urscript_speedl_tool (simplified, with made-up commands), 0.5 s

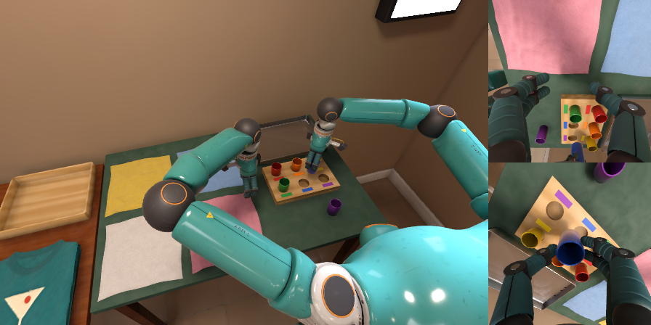R 245 700 615, 0 100 1, -48 1 -88, 33, tips 0 -25 145, 12 24 147, -12 24 146. L -2 688 508, -2 100 1, -26 -1 97, 61, tips 0 40 146, 12 -38 147, -12 -39 147. Base. Camera 1685, -1 75 66, 100 1 0

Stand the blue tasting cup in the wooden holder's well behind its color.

right: speedl(in_tool([-0.017, 0.046, 0.066, 0.00, 0.00, 0.00]), a=5)
right: rq_move(219)
right: set_thumb([0.000, 0.000, 0.000])
right: set_index([0.000, 0.000, 0.000])
right: set_middle([0.000, 0.000, 0.000])
left: speedl(in_tool([0.000, 0.000, 0.000, 0.00, 0.00, 0.00]), a=5)
left: rq_move(129)
left: set_thumb([0.000, 0.000, 0.000])
left: set_index([0.000, 0.000, 0.000])
left: set_middle([0.000, 0.000, 0.000])
set_base([0.000, 0.000, 0.000])
